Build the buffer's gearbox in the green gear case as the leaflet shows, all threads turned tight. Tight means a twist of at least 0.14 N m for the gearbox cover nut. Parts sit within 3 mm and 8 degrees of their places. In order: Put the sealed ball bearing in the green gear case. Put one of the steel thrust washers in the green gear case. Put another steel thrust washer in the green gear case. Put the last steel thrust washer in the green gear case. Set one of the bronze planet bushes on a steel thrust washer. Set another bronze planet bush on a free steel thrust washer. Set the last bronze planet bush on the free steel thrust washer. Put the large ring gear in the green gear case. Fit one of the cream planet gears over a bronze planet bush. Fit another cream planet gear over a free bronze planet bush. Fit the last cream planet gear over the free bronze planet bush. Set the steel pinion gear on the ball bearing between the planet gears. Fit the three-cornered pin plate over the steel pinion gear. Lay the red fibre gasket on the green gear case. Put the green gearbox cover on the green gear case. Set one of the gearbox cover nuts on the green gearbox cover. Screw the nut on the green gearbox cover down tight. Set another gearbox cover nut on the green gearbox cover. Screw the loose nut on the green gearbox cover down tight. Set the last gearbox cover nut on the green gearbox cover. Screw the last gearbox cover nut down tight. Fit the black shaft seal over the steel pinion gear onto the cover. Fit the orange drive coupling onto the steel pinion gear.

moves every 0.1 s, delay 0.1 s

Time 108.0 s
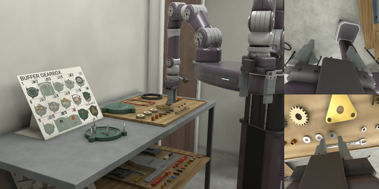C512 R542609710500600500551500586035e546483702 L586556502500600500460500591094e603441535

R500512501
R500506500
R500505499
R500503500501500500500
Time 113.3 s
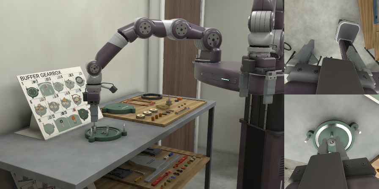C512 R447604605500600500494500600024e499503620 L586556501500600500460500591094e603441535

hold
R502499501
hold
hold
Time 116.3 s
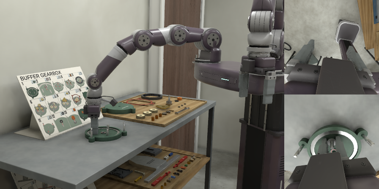C512 R447618605500600500494500600024e499516620 L586556501500600500460500591094e603441535

hold
hold
R502500500500500500510
R502500500500500500507
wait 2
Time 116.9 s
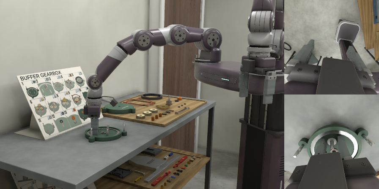C512 R448619605500600500494500600031e499516620 L586556501500600500460500591094e603441535

R501494501
R501484501
R500476500
R501474500
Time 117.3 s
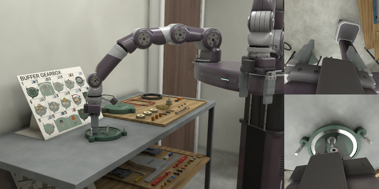C512 R448614605500600500494500600031e499510620 L586556501500600500460500591094e603441535

R507475506500501500500
R516476516500504500500
R525481526500506500500
R534489534500507499500
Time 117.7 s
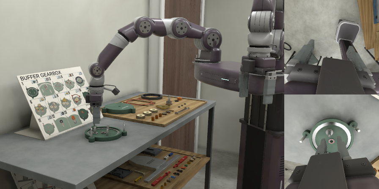C512 R451605608499600500497500600031e500500622 L586556501500600500460500591094e603441535

R538496537500507499503
R538499538500507500500
R538500538500507500500
R538501538501507499500e503484522 Le500500501
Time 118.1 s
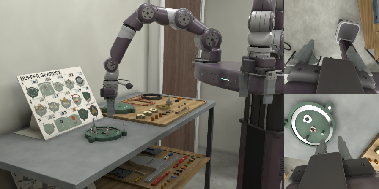C512 R468602626499600499509501600034e504484633 L586556501500600500460500591094e603441535

R538501538501507499500
R538501538500507499500
R538501538500507499500
R538501537501507500500
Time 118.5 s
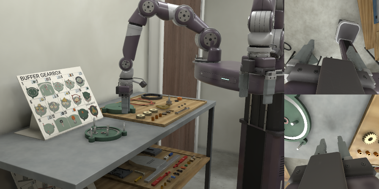C512 R482603641500600499518501598034e506480642 L586556501500600501460500591094e603441535

R539501538501507500500
R538501537500507499500
R537501537500507499500
R537500538500507500500
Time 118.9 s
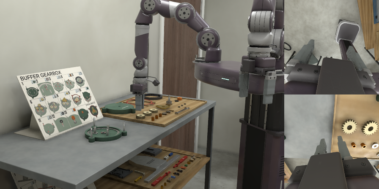C512 R499603657500600500529500596034e510477655 L586556501500600500460500591094e603441535

R537500538500507500500
R537501538500507500500
R537501537500507500500
R537502537501507499500
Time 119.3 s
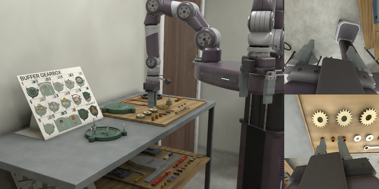C512 R515604674499600499539501592034e519477674 L586556501500600500460500591094e603441535

R533504534501507499500
R526505526501507500500
R516505516501506500500
R506502507
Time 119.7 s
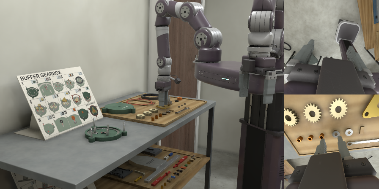C512 R530606688499600499548501587034e530479689 L586556502500600500460500591094e603441535

R501500501
hold
hold
hold
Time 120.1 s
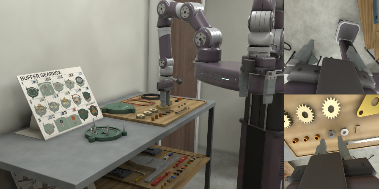C512 R531606690500600500551500586034e532479690 L586556501500600500460500591094e603441535

hold
R500500500
hold
R500500499
hold
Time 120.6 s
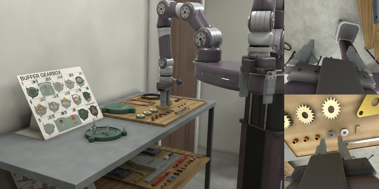C512 R531607690500600500551500586034e532480690 L586556502500600500460500591094e603441535

hold
R500514500
R500526500
R500522500
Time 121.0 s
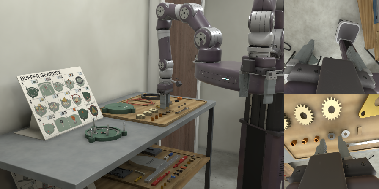C512 R531613690500600500551500586034e530486692 L586556501500600500460500591094e603441535

R500513500
R500507500
R500504499
R501502499
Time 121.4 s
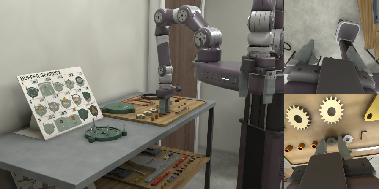C512 R531617690500600500551500586034e528490693 L586556502500600500460500591094e603441535

hold
R501500500
R500500500500500500466
Re497500502 Le500500501
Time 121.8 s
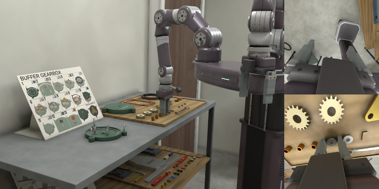C512 R531618691500600500551500586029e529491694 L586556502500600500460500591094e603441535

hold
R501499499
R501498499
R501494499
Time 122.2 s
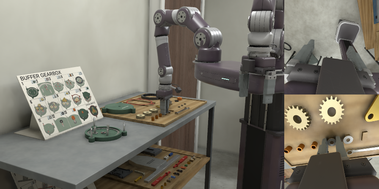C512 R531618691500600500551500586024e528491694 L586556502500600500460500591094e603441536

R501490499
R501484499
R500480500
R500487500
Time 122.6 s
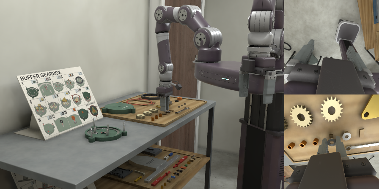C512 R531612690500600500551500586024e529486693 L586556502500600500460500591094e603441536

hold
hold
hold
R493498489500502500500
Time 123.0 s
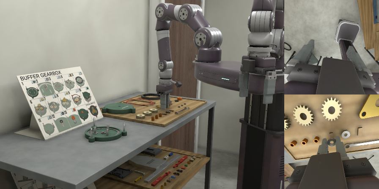C512 R531610690500600500551500586024e530483692 L586556502500600500460500591094e603441536

R484497477500505500500
R476496467500505500500
R472496461500505500500
R471496459500505500500
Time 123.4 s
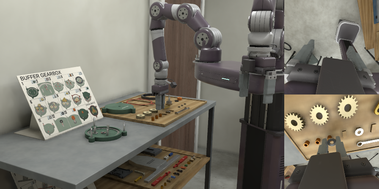C512 R522609680500600501556499583024e522482683 L586556502500600500460500591094e603441536

R470496459499505501500
R470495460499505501500
R470495459499506501500
R470496459499506501500
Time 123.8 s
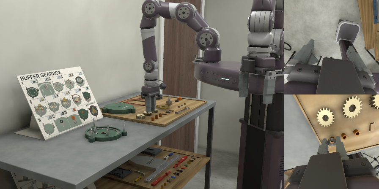C512 R507607659500600500564500577024e510480658 L586556501500600500460500591094e603441536

R470496460500505500500
R470496460500505500500e499500462 Le500500499
R470496460500505500500e500501465
R470495459500505501500e498501467
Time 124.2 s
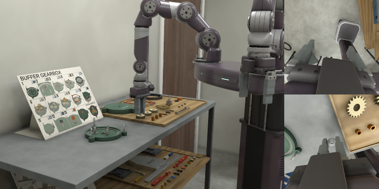C512 R495606643500600500569499572023e508480645 L586556501500600500460500591094e603441536

R470495459499505501500e497503470
R469496459499505501500e497505472
R470496459499506500500e497508473
R470496459499506500500
